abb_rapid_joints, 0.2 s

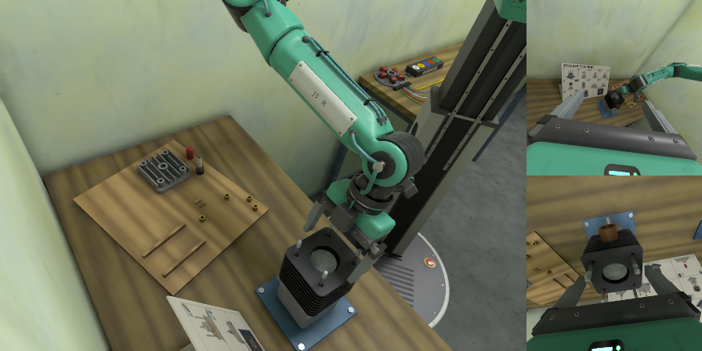R joints 39 50 -74 107 36 -78 98, 502 -287 205, 21 -17 -96, 62 79 0, 110. L joints 26 34 -21 113 -88 66 -24, 556 102 521, 18 -92 -34, -91 -29 29, 110. Torso joints 934. Camera 889 -359 754, -68 -12 -72, -29 95 11
T_ROB_R: MoveAbsJ [38.9,49.7,-73.7,106.9,36.2,-78.5,98.5], vmax, fine, tool0;
T_ROB_R: g_MoveTo 110.0;
T_ROB_L: MoveAbsJ [26.1,33.5,-20.7,112.6,-88.0,66.0,-23.9], vmax, fine, tool0;
T_ROB_L: g_MoveTo 110.0;
Set_torso [933.5];

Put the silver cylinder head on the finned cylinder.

T_ROB_R: MoveAbsJ [40.5,52.2,-72.7,111.0,39.0,-81.8,96.4], vmax, fine, tool0;
